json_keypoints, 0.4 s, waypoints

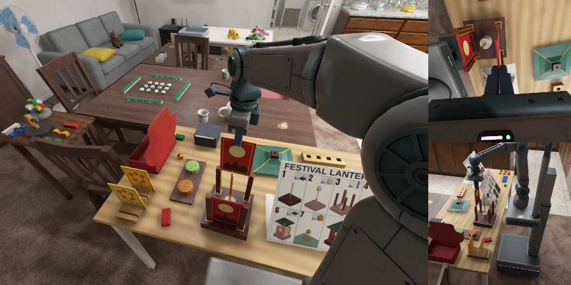R 418 191 340, 0 0 -100, 100 -6 0, 2. Base. Camera 4 169 725, 70 16 -69, 23 -97 0
{"arm": {"points": [417.9, 191.0, 460.3, 406.6, 192.1, 340.4, 428.6, 190.7, 340.3]}, "base": [0.0, 0.0, 0.000]}

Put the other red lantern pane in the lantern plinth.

{"arm": {"points": [418.9, 191.4, 370.8, 408.6, 192.4, 250.8, 428.6, 191.2, 250.8]}}
